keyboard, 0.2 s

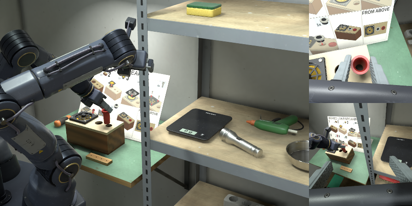R -77 395 1215, 7 50 87, 99 9 -13, 110. L -206 697 1607, 49 76 43, 66 0 -75, 35. Base. Camera 876, -1 39 92, 100 2 0

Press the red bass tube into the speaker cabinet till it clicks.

L> d5 f3 w1 x9
